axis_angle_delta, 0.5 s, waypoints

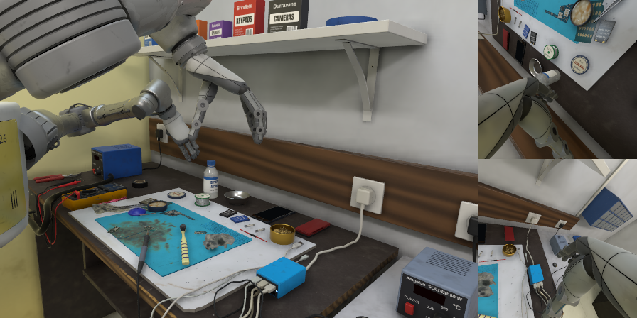R 559 50 1070, 0 0 -100, 100 0 0, 104, tips 9 -10 133, 25 112 135, 7 113 135, -11 113 131. L 367 638 933, -2 81 -59, -68 42 60, 104, tips 9 10 133, 25 -112 135, 6 -113 135, -11 -113 131. Camera 589 -578 1163, 0 98 -22, 100 1 3

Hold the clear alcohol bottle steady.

right position: 0.0 0.0 0.0; rotation: 0.81 -0.58 -0.03 0.1
left position: 0.9 2.2 -5.8; rotation: 0.52 0.50 -0.69 66.9
